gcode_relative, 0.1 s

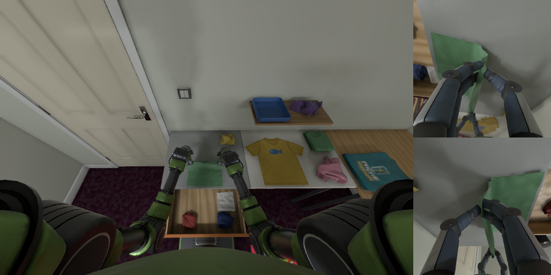R 510 -90 898, 9 18 -98, -99 8 -8, 0, tips 0 -7 146, 12 4 147, -12 3 147. L 510 110 899, 0 -12 -99, 99 10 -1, 0, tips 0 5 147, 12 -6 148, -12 -5 148. Base. Head 0 55. Camera 106 0 1760, 57 0 -82, 0 -100 0

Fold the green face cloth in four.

T1 G91 G1 X-5.9 Y0.0 Z0.3 A0.6 B-2.9 C0.3 S0.2
T2 G91 G1 X-5.3 Y0.3 Z0.5 A0.0 B-2.4 C0.0 S0.0
